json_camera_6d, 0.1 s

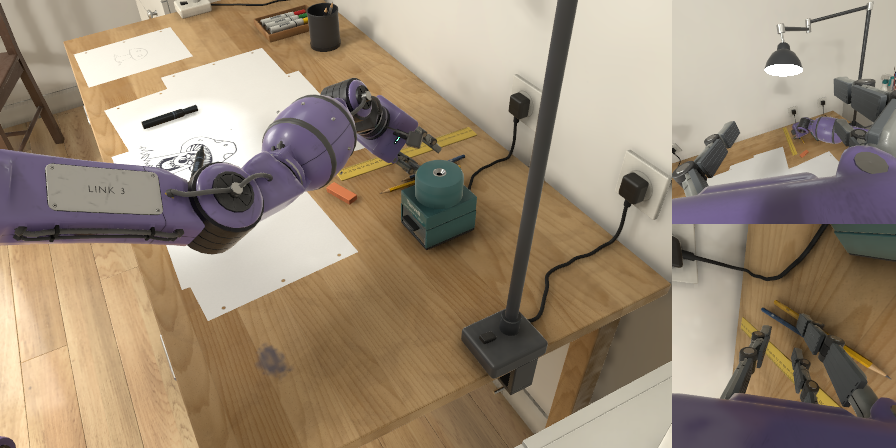R 171 -132 1202, 63 27 73, -58 79 20, 39. L -395 -395 820, 98 -14 14, 19 64 -74, 128. Camera 768, -8 -73 -68
{"right": {"position": [0.171, -0.132, 1.202], "rotation": [0.526, 0.547, -0.651, -0.577, 0.792, 0.200], "gripper": 0.039}, "left": {"position": [-0.395, -0.395, 0.820], "rotation": [-0.014, -0.754, -0.657, 0.194, 0.642, -0.741], "gripper": 0.128}}

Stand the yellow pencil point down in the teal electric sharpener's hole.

{"right": {"position": [0.145, -0.118, 1.193], "rotation": [0.526, 0.548, -0.650, -0.578, 0.791, 0.199], "gripper": 0.039}, "left": {"position": [-0.395, -0.395, 0.820], "rotation": [-0.013, -0.754, -0.657, 0.194, 0.642, -0.741], "gripper": 0.128}}
